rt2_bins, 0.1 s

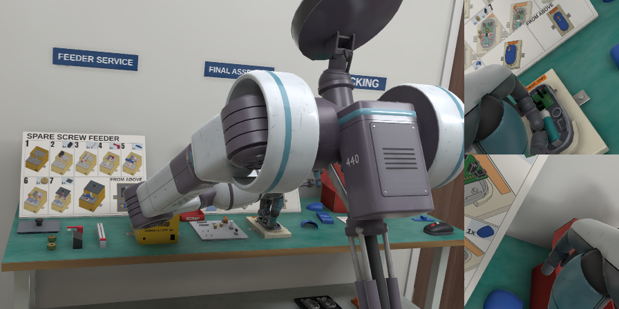R 868 -479 122, -10 -18 -98, 86 -50 0, 40, tips 21 16 153, 21 100 155, 9 54 93. L 634 -145 30, 2 2 -100, -99 10 -2, 0, tips 24 -45 133, 27 -71 135, 9 -56 79. Base. Camera -741 604 563, 90 -39 -19, -38 -92 9

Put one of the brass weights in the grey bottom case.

0 128 128 128 128 128 128 168 128 128 128 128 128 128 128 128 128 128 128 128 128 128 128 255 128 130 128 128 126 128 128 128 128 128 128 128
